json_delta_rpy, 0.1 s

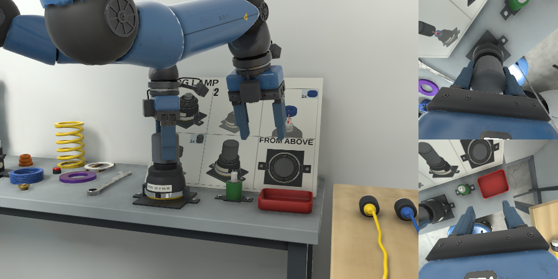R 566 -216 928, 32 0 -95, 21 -97 7, 62. L 528 3 871, 0 0 -100, -62 -79 0, 59. Camera -117 -590 1045, 79 58 -17, 59 -81 0

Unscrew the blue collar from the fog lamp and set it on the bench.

{"right": {"position": {"x": -0.8, "y": 3.8, "z": 0.3}, "rotation": {"roll": 0.0, "pitch": 0.0, "yaw": 0.2}}, "left": {"position": {"x": -0.4, "y": 0.0, "z": 3.9}, "grip": 0.52}}
